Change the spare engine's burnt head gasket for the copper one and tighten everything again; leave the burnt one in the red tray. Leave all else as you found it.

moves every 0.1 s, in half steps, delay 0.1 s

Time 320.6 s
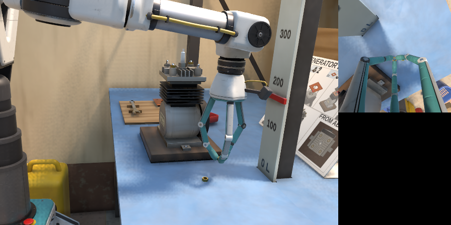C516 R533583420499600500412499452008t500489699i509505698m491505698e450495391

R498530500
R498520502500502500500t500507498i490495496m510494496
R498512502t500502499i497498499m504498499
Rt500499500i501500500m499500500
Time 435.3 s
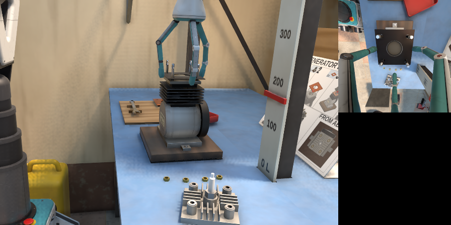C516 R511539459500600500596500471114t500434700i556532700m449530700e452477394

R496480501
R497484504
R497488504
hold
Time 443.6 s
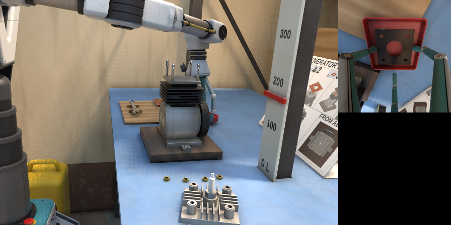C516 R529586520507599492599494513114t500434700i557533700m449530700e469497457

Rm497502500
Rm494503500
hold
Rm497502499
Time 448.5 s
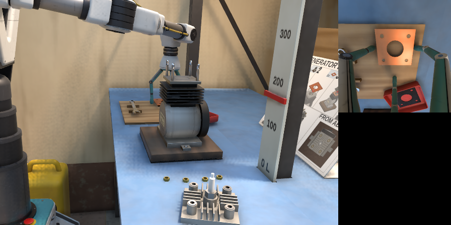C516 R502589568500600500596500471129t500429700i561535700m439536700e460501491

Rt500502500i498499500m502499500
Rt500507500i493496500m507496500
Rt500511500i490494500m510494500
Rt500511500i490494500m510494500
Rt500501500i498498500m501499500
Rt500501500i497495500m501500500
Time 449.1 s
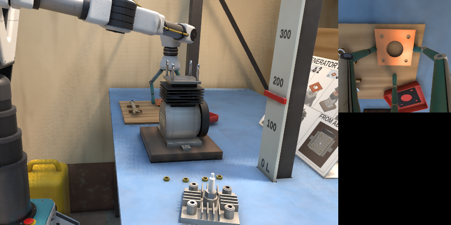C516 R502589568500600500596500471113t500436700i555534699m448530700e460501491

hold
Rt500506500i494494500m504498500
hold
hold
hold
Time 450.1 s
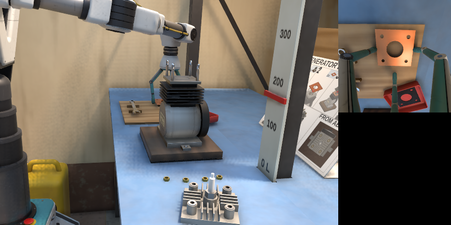C516 R502588569500600500596500471110t500436699i555533699m452528700e460501491

R498476502
R496474501
R496472499
R496476499
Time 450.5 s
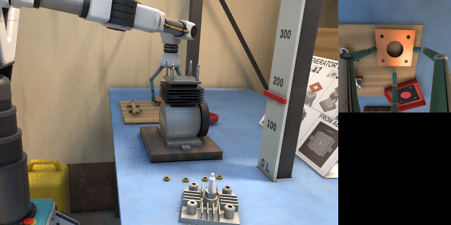C516 R502586569500600500596500471110t500436699i555533699m452528700e460499490

R498480500
hold
hold
Ri496492500
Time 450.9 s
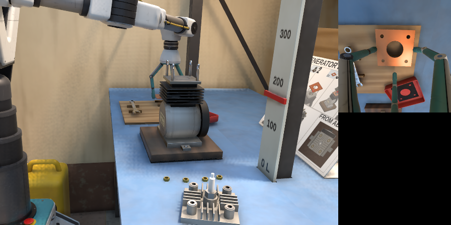C516 R502583568500600500596500471110t500436699i555533699m452528700e461498489

hold
hold
R497484495
R498470489
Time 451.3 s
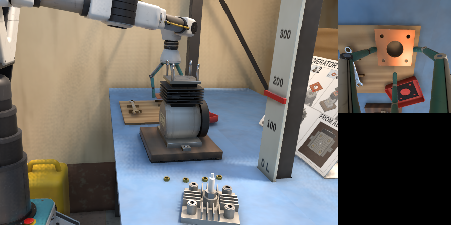C516 R502582568500600500596500471110t500436699i556532699m452528700e461498490

R502444468
R504424446502500500500
R506402424
R506390410504500501500e536440395
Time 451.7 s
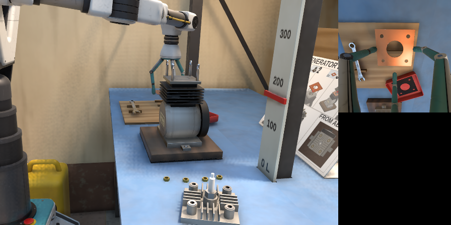C516 R502576565500600500596500471110t500436699i556532699m452528700e464494484

R506384401
R507382398
R505382397502500502500
R506382399
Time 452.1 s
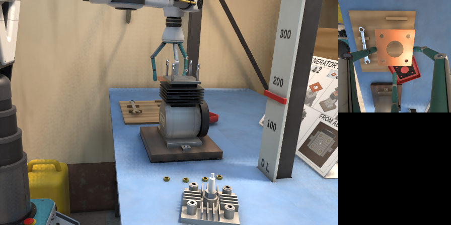C516 R503558549501600502596500471110t500436699i556532699m452528700e469484465

R506380399502500502500
R506382399
R507386396502498502500i494494500
R508396390
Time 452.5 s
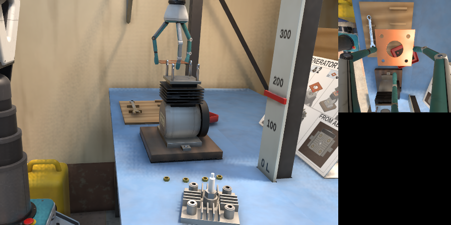C516 R505539533500600503596501471110t500436699i556532699m452528700e470475449

R508414377502500502500
R511436366
R510458357502500502500
R511476352
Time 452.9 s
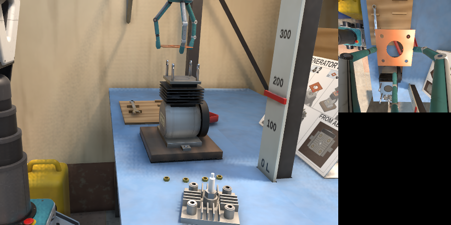C516 R507525513499600505596502471110t500436699i555533699m452528700e467469432

R511490350
R511498350502500500500
R511502350
R511506352502498500500e448512395
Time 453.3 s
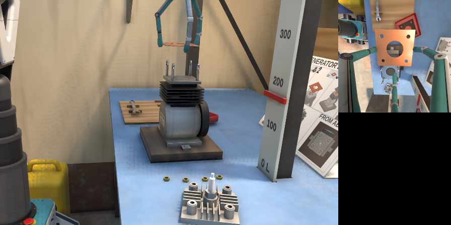C516 R509522489499600506596503472110t500436699i555533699m452528700e461470412

R509512361
R508520379
R505526418
R502530456500500502500
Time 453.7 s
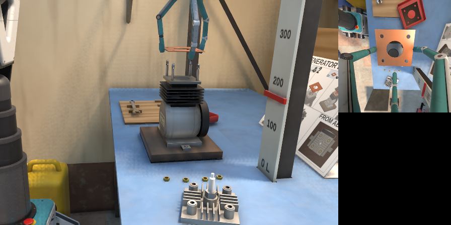C516 R511524465499600507596503473110t500436699i555533699m452528700e453472397

R499522484
hold
hold
hold
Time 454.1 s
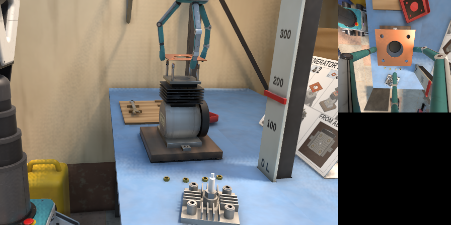C516 R511529459498600507596504473110t500436699i555533699m452528700e451475393

hold
hold
hold
hold
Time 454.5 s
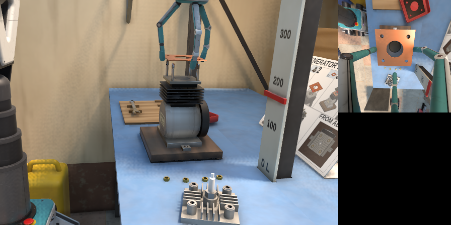C516 R511529459498600507596504473110t500436699i555533699m452528700e451475393

hold
R497496504
hold
hold
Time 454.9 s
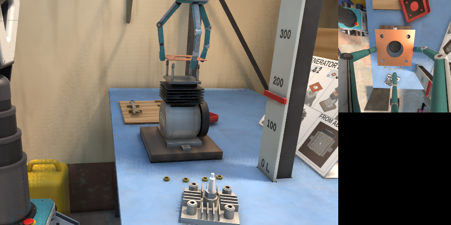C516 R511529459498600507596504473110t500436699i555533699m452528700e451475393

R497498504
R497502504498502500500
R497504504
R497506504
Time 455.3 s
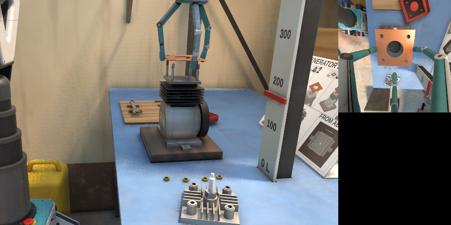C516 R511529460498600507596504472110t500436699i555533699m452528700e451475393

R495506503498500500500
R495506503
R497506504
R498506502
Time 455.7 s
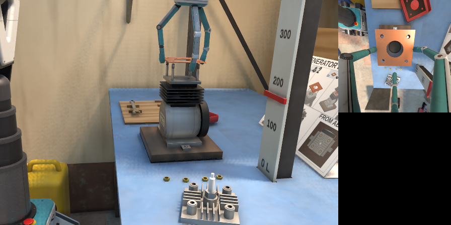C516 R511531460498600505596503472110t500436699i555533699m452528700e451475393

R498508502
R498510502
R498512502
R498516502
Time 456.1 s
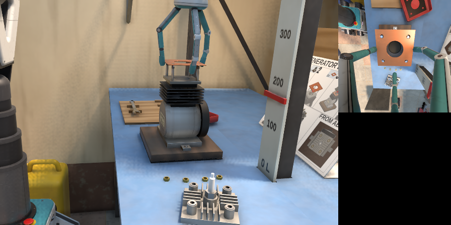C516 R511533460498600505596503472110t500436699i555533699m452528700e451476393

R496522501
R496528501
R498530502
R497528504
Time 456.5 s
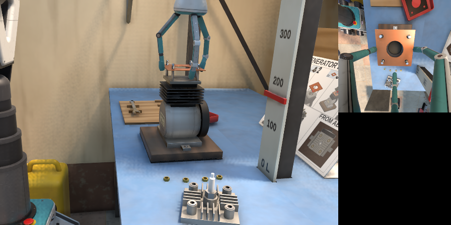C516 R511537460498600505596503472110t500436699i555533699m452528700e451478393

R497524504
R498518502
R498512502
R498508502
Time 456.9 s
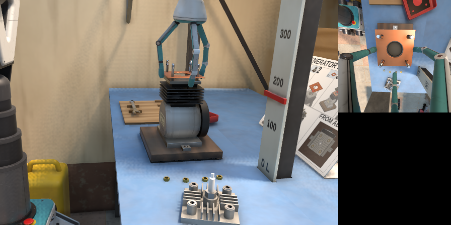C516 R511541460498600505596503472110t500436699i555533699m452528700e451480393

R498504502
R498502502t500504500i497495500
Rt500501500i499498500
Rt500499500i501500500
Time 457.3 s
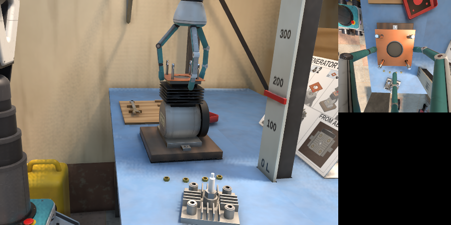C516 R511543460498600505596503472110t500436699i555533699m452528700e451480392

Rt500499500i501500500m499501500
Rt500498500i501501500m498501500
Rt500497500i502501500m497502500
Rt500494500i505502500m493504500
Ri505502500m489506500
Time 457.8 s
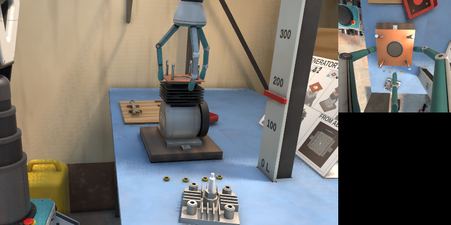C516 R511543460498600505596503472115t500433699i557534699m450529700e451480392

Rt500498500i503501500
Ri500500501
Rt500501500
Ri499499500
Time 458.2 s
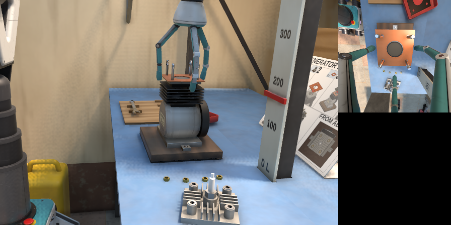C516 R511543460498600505596503472128t500429699i561536700m439535700e451480392

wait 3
R497490504
R495480503498500500500
R497464504496500499500
R497448504494500497500
R497428504494500497500
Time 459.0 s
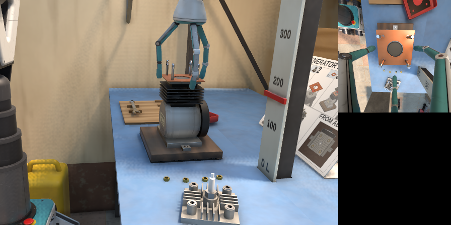C516 R511541460498600505596503472128t500429699i561535699m439535700e451479393

R497418504492500497500
R495426503
R497444504494500499500
R498468502
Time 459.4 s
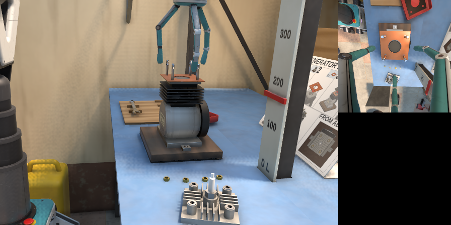C516 R511529460500600501596501472128t500429699i561535699m439535700e452474395

R498484502
hold
hold
hold
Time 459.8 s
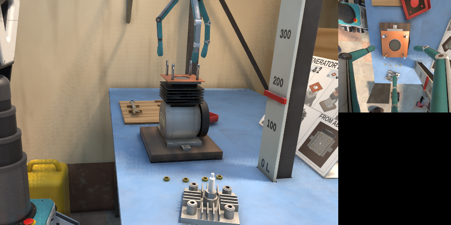C516 R511525460500600500596500472128t500429699i561535699m439535700e453472396

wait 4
R499490494t500506500i495497500m504497500
R501482482t500512500i490494500m509495500
R505478452500504498500t500512500i489493500m510494500e480490474
R510480423500508498500t500512500i489494500m510494500
R516484391500512500500t500512500i489494500m510494500
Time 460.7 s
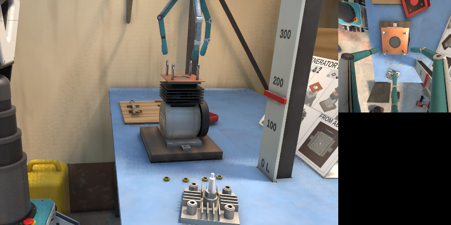C516 R512523455500600500596500471104t500442699i550529699m448530700e451472395

R520492371500514500500t500512500i489494500m510494500
R521504362500516500500t500512500i490494500m510494500
R521518362500516500500t500512500i490494500m510494500
R518540367500516500500t500512500i490494500m510494500
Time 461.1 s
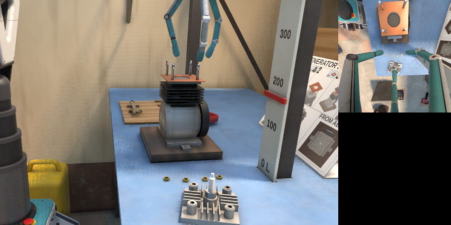C516 R515523435500600500593500463074t500458699i537522699m461522700e445472386

R519562375498516500500t500512500i490494500m511494500
R517582385498516500500t500512500i490494500m511494500
R515594395498516500500t500505500i491495500m511494500
R514604401498516500500t500505500i496498500m505497500
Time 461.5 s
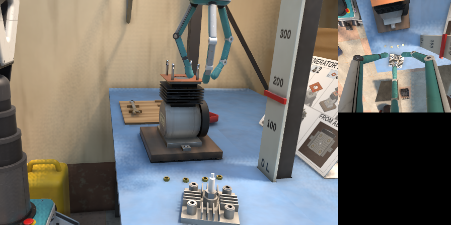C516 R519533414500600500589501455043t500473699i524514699m474515700e439476379

R513608405498516498500t500501500i500500501m501500500e476534477
R513610407500516498500t500506499i496497499m505497499
R512610411500514498500t500502500i498499500m502499500
R511604417500514498500t500503500i496498499m504497499
